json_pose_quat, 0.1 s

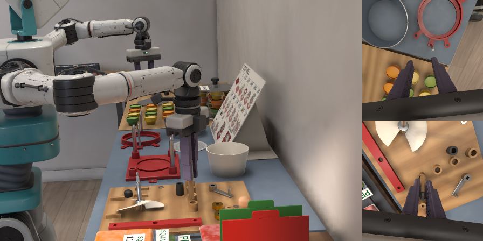R 454 -388 107, 0 0 -100, 74 68 0, 13. L 491 409 178, 0 0 -100, -98 -21 0, 40. Base. Camera 150 -1562 571, 23 94 -26, 97 -25 -4
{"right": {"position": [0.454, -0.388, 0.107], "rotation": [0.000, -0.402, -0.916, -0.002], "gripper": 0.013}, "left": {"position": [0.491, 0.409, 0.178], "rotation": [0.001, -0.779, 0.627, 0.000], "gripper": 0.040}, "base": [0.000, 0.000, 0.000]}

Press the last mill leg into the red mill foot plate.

{"right": {"position": [0.442, -0.352, 0.117], "rotation": [0.001, -0.402, -0.916, -0.002], "gripper": 0.000}, "left": {"position": [0.490, 0.409, 0.178]}}
